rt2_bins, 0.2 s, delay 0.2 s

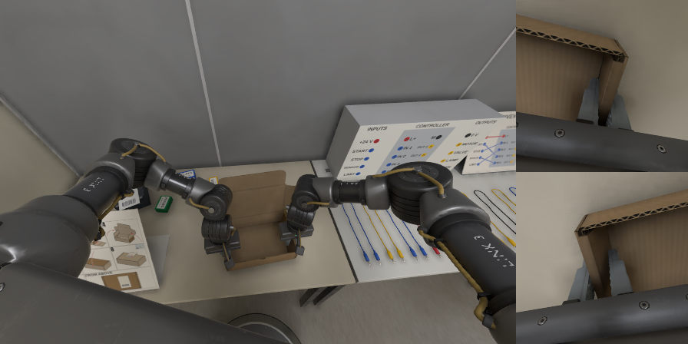R 448 -31 821, -1 2 -100, -41 91 3, 17. L 354 191 813, 0 0 -100, -41 91 0, 9. Base. Camera 124 18 1543, 65 16 -74, 23 -97 0

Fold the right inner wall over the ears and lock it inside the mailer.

0 128 128 128 130 127 128 238 128 128 128 128 128 128 246 128 128 128
